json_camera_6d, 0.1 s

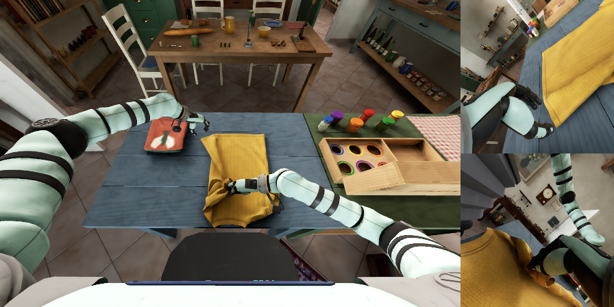R 6 145 569, -50 45 74, -86 -35 -37, 0, tips 11 43 103, 18 37 104, 2 43 107. L -136 -100 701, -1 56 83, -87 41 -28, 39, tips 13 -14 104, 18 -65 105, 4 -65 105. Base. Head 0 50. Camera 1394, 1 -56 -83
{"right": {"position": [0.006, 0.145, 0.569], "rotation": [-0.093, 0.822, -0.562, -0.860, -0.350, -0.371], "gripper": 0.000, "thumb": [0.011, 0.043, 0.103], "index": [0.018, 0.037, 0.104], "middle": [0.002, 0.043, 0.107]}, "left": {"position": [-0.136, -0.100, 0.701], "rotation": [0.493, 0.723, -0.485, -0.870, 0.405, -0.281], "gripper": 0.039, "thumb": [0.013, -0.014, 0.104], "index": [0.018, -0.065, 0.105], "middle": [0.004, -0.065, 0.105]}, "base": [0.000, 0.000, 0.000], "head": [0.001, 0.872]}

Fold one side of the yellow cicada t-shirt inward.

{"right": {"position": [0.006, 0.145, 0.569], "rotation": [-0.092, 0.822, -0.561, -0.860, -0.350, -0.371], "gripper": 0.000, "thumb": [0.018, 0.074, 0.082], "index": [0.014, 0.015, 0.090], "middle": [0.005, 0.026, 0.097]}, "left": {"position": [-0.134, -0.100, 0.701], "rotation": [0.462, 0.742, -0.487, -0.887, 0.378, -0.265], "gripper": 0.036, "thumb": [0.013, -0.016, 0.104], "index": [0.018, -0.062, 0.105], "middle": [0.004, -0.063, 0.105]}, "base": [0.000, 0.000, 0.000], "head": [-0.001, 0.872]}
